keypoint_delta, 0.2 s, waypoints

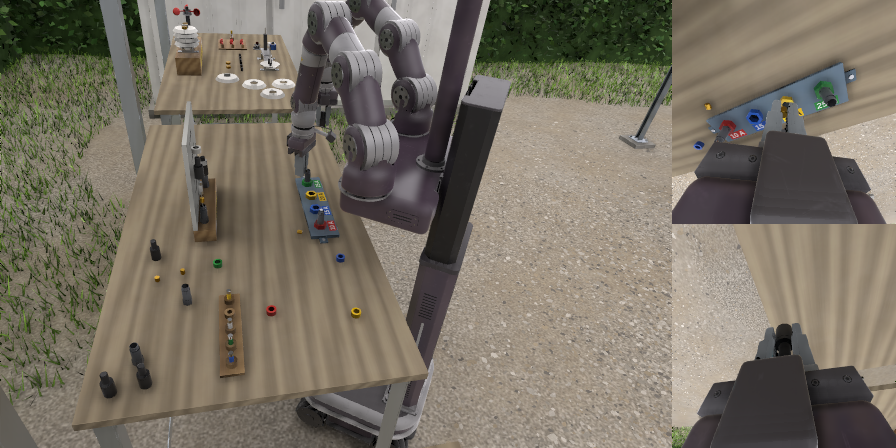R 2 686 1578, 1 100 -1, -99 1 -14, 24. L -56 709 1240, -1 100 -1, 39 1 92, 10. Base. Camera 815, 5 59 81, 100 -8 0

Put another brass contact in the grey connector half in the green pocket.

R500500500490500499509500501 L513502545497501493505501512 B500500500
